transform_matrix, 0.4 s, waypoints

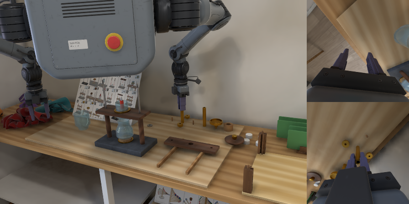R 529 -273 97, -1 0 -100, 96 27 -1, 16. L 399 400 143, 0 0 -100, 27 -96 0, 56. Base. Camera -848 -170 611, 94 3 -33, 1 -100 -7
right matrix: -0.269 0.963 -0.006 0.529 0.963 0.269 0.000 -0.273 0.002 -0.006 -1.000 0.097; gripper: 0.016
left matrix: 0.963 0.271 -0.004 0.399 0.271 -0.963 -0.001 0.400 -0.004 0.000 -1.000 0.143; gripper: 0.056
base: 0.000 0.000 0.000

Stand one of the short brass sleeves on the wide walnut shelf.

right matrix: -0.269 0.963 -0.005 0.526 0.963 0.269 0.001 -0.265 0.003 -0.004 -1.000 0.154; gripper: 0.000
left matrix: 0.962 0.272 -0.004 0.399 0.272 -0.962 -0.002 0.400 -0.004 0.001 -1.000 0.143
